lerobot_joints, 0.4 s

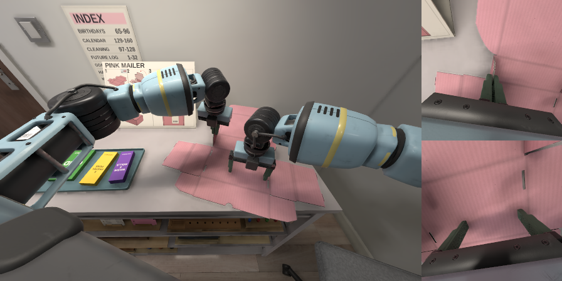R joints 127 10 -102 84 -85 79 -109, 529 0 15, 3 0 -100, 5 -100 0, 109. L joints 123 27 -87 81 78 -87 54, 640 155 77, 24 5 -97, 1 -100 -5, 2. Torso joints 340. Base. Camera 213 27 427, 70 24 -67, 33 -95 0
{"right_j1.pos": 127.1, "right_j2.pos": 10.1, "right_j3.pos": -102.3, "right_j4.pos": 84.4, "right_j5.pos": -85.2, "right_j6.pos": 78.6, "right_j7.pos": -109.2, "right_grip.pos": 99, "left_j1.pos": 122.9, "left_j2.pos": 26.8, "left_j3.pos": -87.3, "left_j4.pos": 80.6, "left_j5.pos": 77.7, "left_j6.pos": -87.3, "left_j7.pos": 54.2, "left_grip.pos": 2, "t1.pos": 339.6, "forward.pos": 0.0, "left.pos": 0.0, "turn_left.pos": 0.0}

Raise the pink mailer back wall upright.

{"right_j1.pos": 127.2, "right_j2.pos": 10.0, "right_j3.pos": -102.4, "right_j4.pos": 84.5, "right_j5.pos": -85.3, "right_j6.pos": 78.6, "right_j7.pos": -109.0, "right_grip.pos": 100, "left_j1.pos": 122.9, "left_j2.pos": 25.9, "left_j3.pos": -87.2, "left_j4.pos": 78.0, "left_j5.pos": 77.6, "left_j6.pos": -86.9, "left_j7.pos": 52.5, "left_grip.pos": 5, "t1.pos": 339.6, "forward.pos": 0.0, "left.pos": -0.2, "turn_left.pos": 0.0}
